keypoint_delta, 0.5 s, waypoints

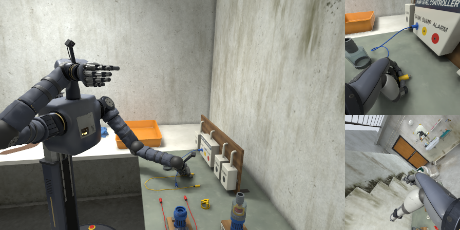R -200 64 779, 100 -1 0, 0 -2 -100, 96, tips 15 -12 123, 21 106 124, 4 106 125, -13 107 122, -28 104 102. L 129 751 1281, 53 84 12, 21 0 -98, 1, tips 18 -34 106, 18 -57 108, 6 -44 68, -9 -40 61, -20 -39 55. Base. Camera 748, 0 27 96, 100 -2 0

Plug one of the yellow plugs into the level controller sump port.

R500500500 L504475502500500503501501494t501487493i503513492m500499495r499499497l500499498 B500500500
